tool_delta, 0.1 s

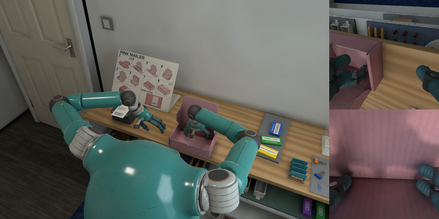R 163 1045 1001, 13 95 28, -94 3 33, 86, tips 0 -52 146, 12 52 146, -12 51 147. L -61 942 947, 48 88 5, -80 41 45, 85, tips 0 51 146, 12 -51 146, -12 -51 147. Base. Camera 1890, -1 65 76, 100 1 0

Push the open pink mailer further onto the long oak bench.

R500500501500500500501t500500500i500501501m500500500 L500500500500500500501t500500500i500500500m500500500 B509500500
